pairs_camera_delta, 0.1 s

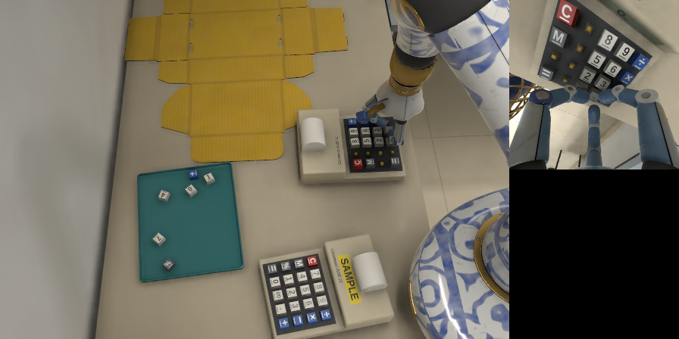R 281 -86 1091, 4 47 88, -2 -88 47, 16, tips 0 -16 133, 14 8 133, -14 8 133. Base. Camera 974, -4 -47 -88

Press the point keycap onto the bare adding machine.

position x=+0 y=+1 z=+2 grip=-8 thumb thumb_x=+0 thumb_y=+4 thumb_z=+0 index index_x=-5 index_y=-3 index_z=+0 middle middle_x=+5 middle_y=-3 middle_z=+0 | base forward=+0 left=+0 turn_left=+0.0
